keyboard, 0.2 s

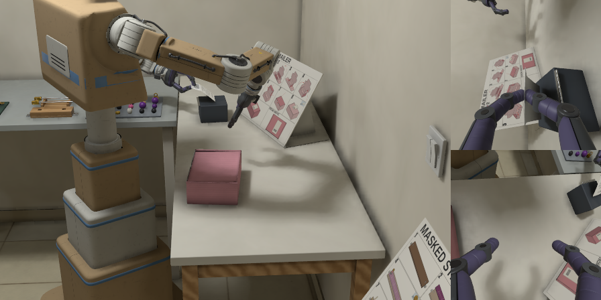R 25 798 2088, -34 80 49, 32 -39 86, 75, tips 0 -46 146, 0 45 147. L -141 818 2485, 81 21 -55, -27 96 -3, 0, tips 0 5 145, 0 -6 146. Base. Camera 960, 0 41 91, 100 1 0

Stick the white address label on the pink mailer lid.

R> x1 L> a4 r33 s12 q1 l2
